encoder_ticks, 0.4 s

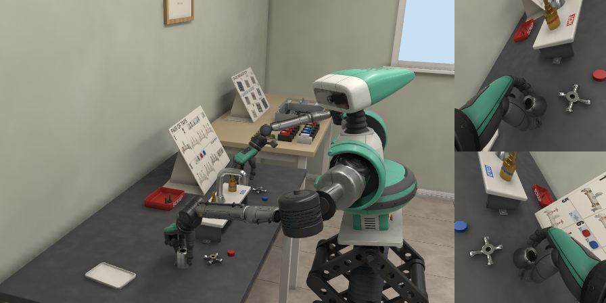R joints 116 78 -121 103 109 -41 -32, 506 -319 36, 0 0 -100, 71 70 0, 60, tips 14 9 124, 24 84 125, 6 84 125, -10 40 66, -21 39 59. L joints 116 78 -121 102 110 -41 -33, 507 322 36, 0 0 -100, -71 71 0, 59, tips 15 -10 124, 24 -84 125, 6 -84 125, -10 -40 66, -22 -39 60. Torso joints 215. Base. Camera -2 1510 812, 29 -90 -33, -95 -31 2
3363,2937,667,3215,3291,1581,1685,60,14,9,124,24,84,125,6,84,125,-10,40,66,-21,39,59,3365,2938,666,3209,3300,1578,1671,59,15,-10,124,24,-84,125,6,-84,125,-10,-40,66,-22,-39,60,215,0,0,2048

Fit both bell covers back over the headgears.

3359,2935,670,3212,3295,1580,1678,46,15,18,124,24,76,125,6,78,125,-10,40,65,-21,39,60,3364,2938,668,3210,3297,1579,1678,46,15,-16,124,24,-76,125,6,-76,125,-10,-41,65,-21,-39,59,215,0,0,2048
